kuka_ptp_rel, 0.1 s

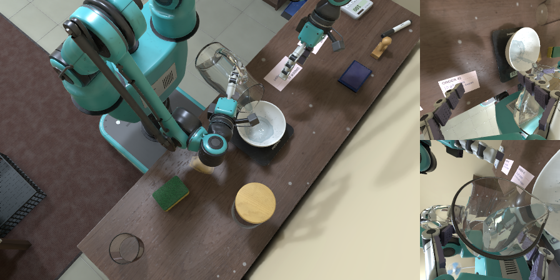R joints -6 37 159 74 106 -9, 374 100 952, -38 88 -27, 16 -22 -96, 104. L joints 21 18 129 23 98 -19, 472 244 939, 0 -42 -91, 0 -91 42, 116. Torso joints 100. Camera 625 -315 1760, -22 26 -94, 76 65 0

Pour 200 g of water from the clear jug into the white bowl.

R: GRIP(94.0)
